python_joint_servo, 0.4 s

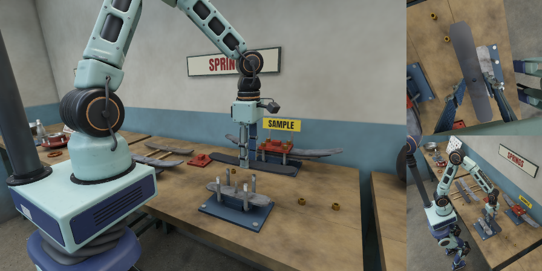R joints 6 23 -37 120 21 43 -145, 355 -246 161, 1 0 -100, -100 2 -1, 50. Torso joints 380. Base. Camera -233 -484 431, 79 54 -29, 55 -83 -6
arm.servo_j([0.101, 0.404, -0.641, 2.091, 0.361, 0.751, -2.526])
arm.gripper.move(0.050)
torso.move(0.380)
base.move(0.000, 0.000, 0.000)

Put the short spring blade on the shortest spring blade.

arm.servo_j([0.084, 0.318, -0.656, 2.244, 0.313, 0.670, -2.531])
arm.gripper.move(0.040)
